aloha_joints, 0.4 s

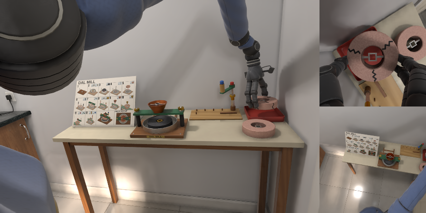R joints -25 119 -49 68 -33 45 -15, 294 -1135 97, -19 -3 -98, -16 99 0, 120, tips 0 -74 178, 15 71 178, -15 66 179. Torso joints 676. Base. Camera -239 -252 428, 83 -46 -32, -52 -85 -12
[-0.431, 2.074, -0.849, 1.184, -0.583, 0.783, -0.261, 0.79, 0.000, -0.074, 0.178, 0.015, 0.071, 0.178, -0.015, 0.066, 0.179, 0.676, 0.000, 0.000, 0.000]

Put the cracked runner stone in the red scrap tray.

[-0.580, 1.961, -0.656, 1.016, -0.688, 0.772, -0.342, 0.69, 0.000, -0.039, 0.178, 0.015, 0.041, 0.178, -0.015, 0.041, 0.178, 0.677, 0.000, 0.000, 0.000]
